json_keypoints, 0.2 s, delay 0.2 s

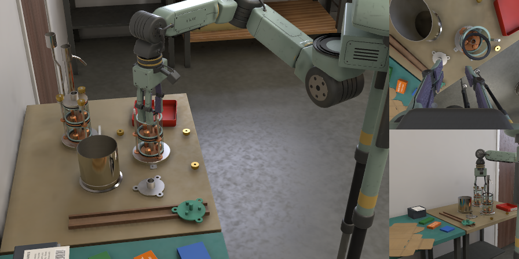R 686 87 203, 0 0 -100, -30 -95 0, 49. Base. Camera 268 1300 1026, 20 -80 -57, -97 -24 0
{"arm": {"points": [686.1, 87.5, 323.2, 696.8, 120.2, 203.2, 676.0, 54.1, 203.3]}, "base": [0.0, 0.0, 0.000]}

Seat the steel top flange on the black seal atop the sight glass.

{"arm": {"points": [671.5, 149.5, 315.8, 676.3, 176.9, 195.8, 667.4, 122.4, 195.7]}, "base": [0.1, 0.0, 0.000]}
